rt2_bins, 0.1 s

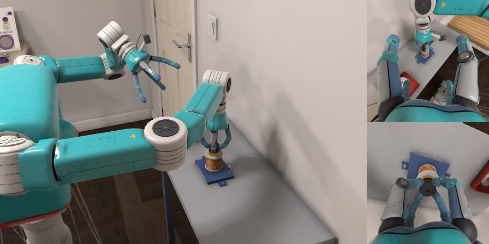R 564 -99 101, -2 2 -100, 49 87 1, 27, tips 0 -20 123, 20 0 122, 0 20 123, -20 0 122. L 437 27 286, 51 -63 -58, -28 -76 58, 126, tips 0 72 123, 73 0 123, 0 -72 123, -73 0 123. Base. Camera 211 -918 711, 26 82 -51, 95 -32 -4

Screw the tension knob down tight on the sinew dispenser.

0 128 128 128 128 126 130 230 128 120 132 138 128 134 128 139 135 117 128 134 128 128 128 128 128 128 0 128 128 128 128 128 128 128 128 128 128 128 128 128 128 128
